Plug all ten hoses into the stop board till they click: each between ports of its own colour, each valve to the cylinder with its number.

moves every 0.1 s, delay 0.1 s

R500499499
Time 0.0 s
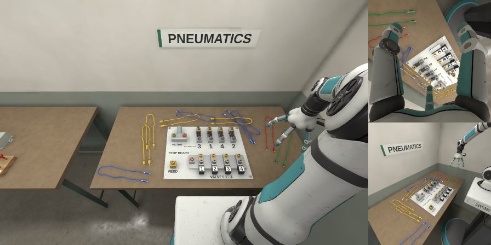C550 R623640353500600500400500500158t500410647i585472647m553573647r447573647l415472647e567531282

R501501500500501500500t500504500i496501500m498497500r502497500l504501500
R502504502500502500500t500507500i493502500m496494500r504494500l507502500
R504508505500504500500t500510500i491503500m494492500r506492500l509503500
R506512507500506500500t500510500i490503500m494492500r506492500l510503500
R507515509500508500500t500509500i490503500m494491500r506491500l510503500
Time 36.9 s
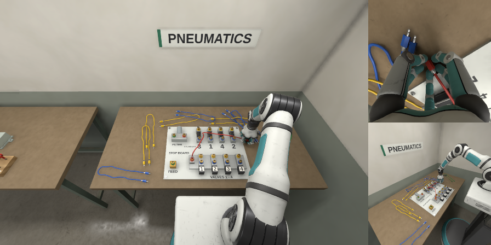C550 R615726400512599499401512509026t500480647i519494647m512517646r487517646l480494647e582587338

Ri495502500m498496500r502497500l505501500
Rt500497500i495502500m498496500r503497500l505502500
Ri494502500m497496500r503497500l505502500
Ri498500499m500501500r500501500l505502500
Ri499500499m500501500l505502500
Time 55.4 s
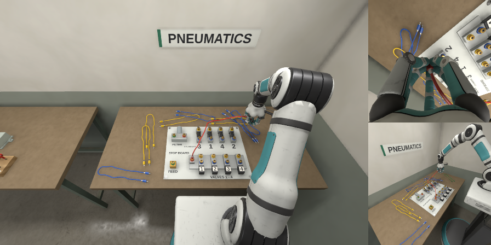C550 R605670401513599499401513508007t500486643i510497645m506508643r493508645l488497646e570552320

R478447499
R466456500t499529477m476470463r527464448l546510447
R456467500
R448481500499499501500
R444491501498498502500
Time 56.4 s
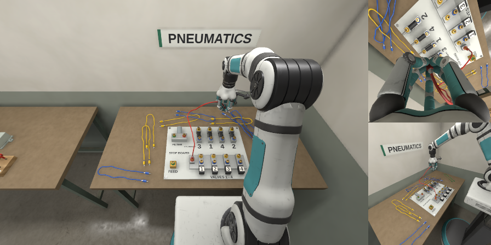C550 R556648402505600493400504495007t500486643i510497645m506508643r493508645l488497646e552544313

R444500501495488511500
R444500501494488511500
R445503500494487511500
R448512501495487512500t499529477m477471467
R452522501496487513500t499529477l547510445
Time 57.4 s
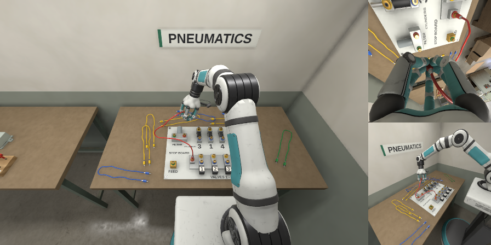C550 R507673403472591470420460454007t500486643i510497645m506508643r493508645l489497646e539564332

R496552499499493509500t498529477m477472468
R496544499500495507500t498529477
R497534499501496505500t498529477
R499523499500498503500t498529477
R500514499500499502500t498529477m478472469
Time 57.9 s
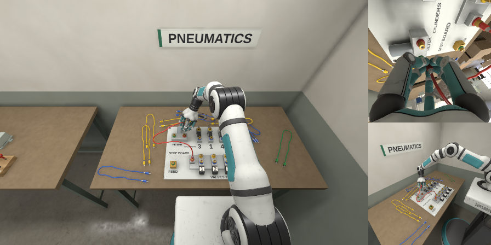C551 R504698403464586465432450446007t500486643i510497645m506508643r493508645l489497646e539583342

R501506499t498529477
Rt498529477i455512444
Rt498529477
Rt498529477l547509443
Rt498529477m478473470
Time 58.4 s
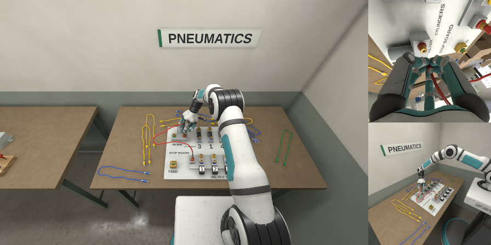C551 R504701403463586465433449446007t500486643i510497645m506508643r493508645l489497646e539586343

Rt498529477r527464445
Rt498529477
Rt498529477m478473471
Rt498529477
Rt498529477
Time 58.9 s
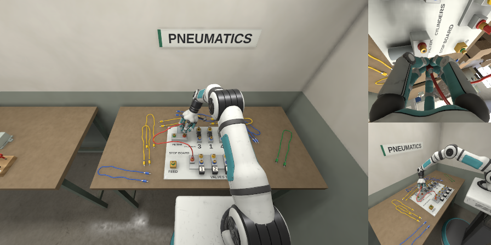C551 R504701403463586465433449446007t500486643i510497645m506508643r493508645l489496646e539586343

Rt498529477
Rt498529477l547509442
Rt498529477
Rt498529477m479474472
Rt498529477
Rt498529477
R502500499t498529477
R502503498502500498500t498529477m479474473
R502506498t498529477
R501507498t498529477l547509441
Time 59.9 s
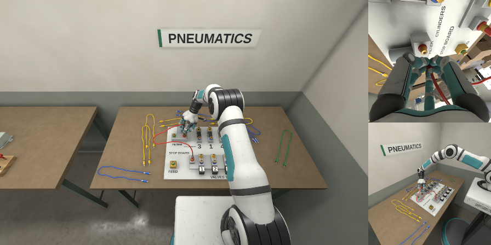C551 R504702403465587466432451445007t500486643i510497645m506508643r493508645l489496646e538586343

R501507499t498529477i455512443
R501506500t498529477
R501505499t498529477
R501504498t498529477
R501503498t498529477m480475474r527463444
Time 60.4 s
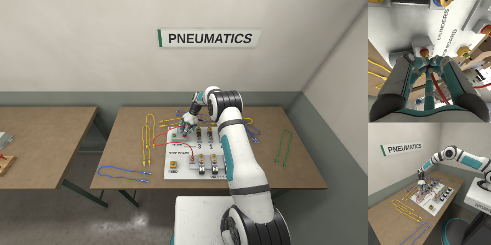C551 R504706403465587466432451445007t500486643i510496645m506508643r493508645l489496646e538588344

R501503499t497529477
R501503498t497529477
Rt497529477
Rt497529477m480475475
Rt497529477l547509441
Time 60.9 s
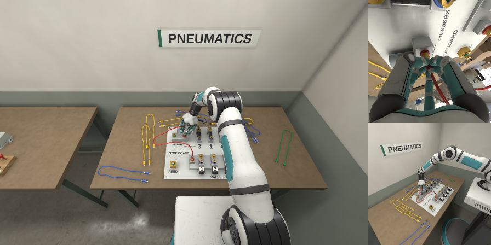C550 R504707403465587466432451445007t500486643i510497645m506508643r493508645l489497645e538589344

Rt497529477
R501503498t497529477
R501505498t497529477
R501507498t497529477
R501507498t497529477l547509440
Rt497528478m480475476
R500506497t497528478
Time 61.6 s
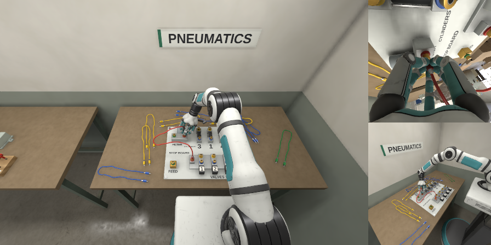C550 R504708403465587466432451445007t500486643i510497645m506508643r493508645l489497645e538590345

Rt497528478
Rt497528478
Rt497528478
R501504498t497528478
R501501498t497528478
R501499499t499516490i470507476m489486489r517475476l531506475
Rt500501500i499500500m499500500r501500500l501500500
Rt500499500i500501500m500501500r500501500l501500500
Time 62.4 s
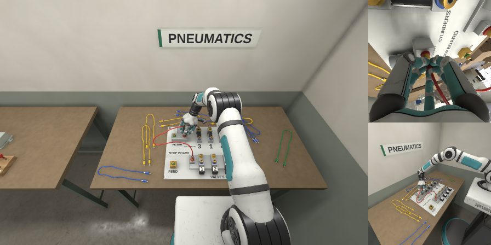C550 R504708403465587466432451445008t500486643i511497646m507509644r493508645l488497646e538590345

R501500498i500500499l500500499
Rt500500499i500500499m500500499r500499499
Rt500499499r500499499l500499499
Rl501499499
Ri500499499
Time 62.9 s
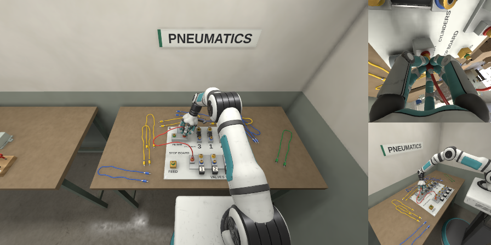C551 R504708403465587466432451445013t500483643i513497646m508511645r492511646l486497646e538590344

R501499499502500499500m500499499r501499498
R502497499504500496500l502499499
R502496499505500495500
R502496499506500495500i499500500m500499499r501498499
R502496500505500496500t500501500
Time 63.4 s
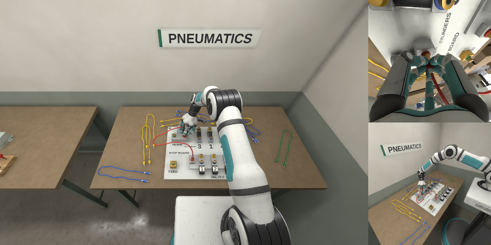C551 R504707403470591471430458442013t500483643i513496645m508511644r492511645l486496646e537586343

Rt500502500l503500499
Rt500503500
Rt500503500i499501500r501497499
R501498499t500496503i502499501m502504502r498502501l499499500
Rt500500501i492502495m496495497r505494496l509503495
Rt500515490i472509478m484479481r517477479l528509478
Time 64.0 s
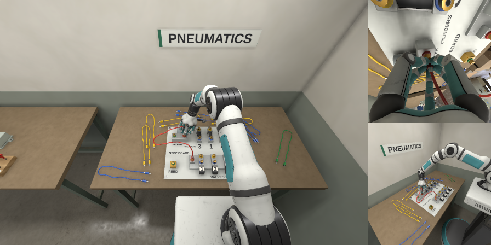C551 R505707403472593474429462441013t500485644i514496646m509512644r492511645l486496646e536583342

Rt500528478i461513461m476468463r524467461l540513461
Rt500530474i458514452m475466455r526465453l543514451
Rt500524480i462512461m478470465r523469462l539512460
Rt500519486i468510471m482475474r520473471l534510469
Rt500518487i469510472m483476475r519474472l534509470
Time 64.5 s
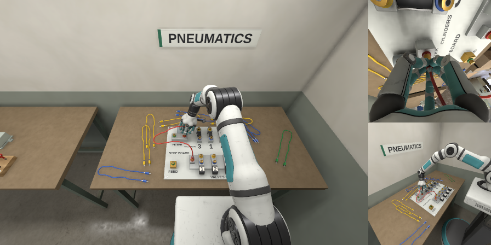C551 R505707403472593474428462441007t500487642i510497643m506509642r493509643l488497644e536583342

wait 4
R502497499
R502497499500500499500
hold
Rt500521484i465512466m480473470r522471467l538510464
Rt500525481i462513460m478470465r524468461l541511458
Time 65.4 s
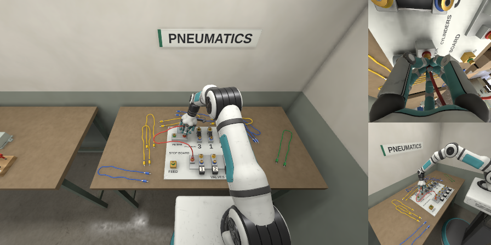C551 R505707403473593474428463441007t500487642i510496644m506509643r493509644l488497644e536583341

Rt500527477i459513453m477468458r525466454l543512451
R502498499501500500500
R501497498504500497500m477468459
R500497497506500495500t500527478i460513454r525467455
R500497497506500495500
R500499497504500496500t500526480i461513457m478469462r524468458l542511454
